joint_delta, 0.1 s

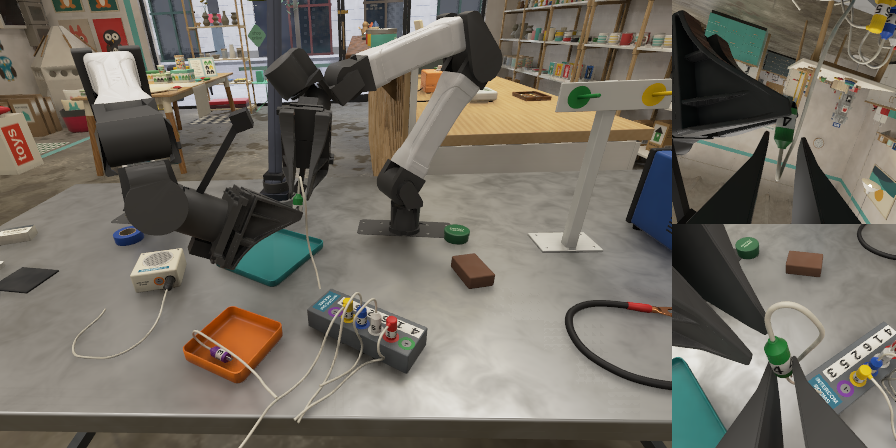R joints 40 43 63 59 34 97, 333 142 964, -42 74 -53, 80 57 16, 13. L joints 61 -34 140 18 151 38, 303 146 982, 96 8 -27, -12 99 -11, 22. Camera 787 292 1188, -87 -17 -46, -17 98 -4

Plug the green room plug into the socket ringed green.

R500500500500500500490 L478503503469483474500
